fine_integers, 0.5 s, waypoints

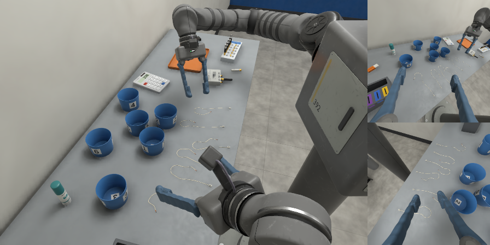R 396 -282 135, -18 55 -82, 95 31 0, 49. L 432 142 242, 42 -70 -57, -83 -55 6, 124. Camera 448 427 678, 0 -71 -70, -100 1 0
39561,-28203,13459,-15295,-21100,-4862,4884,43184,14219,24217,21562,-11076,10759,12400

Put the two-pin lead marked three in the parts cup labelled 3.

30049,-32518,7315,-7315,-24612,-1928,3680,43185,14217,24215,21546,-11071,10762,12400
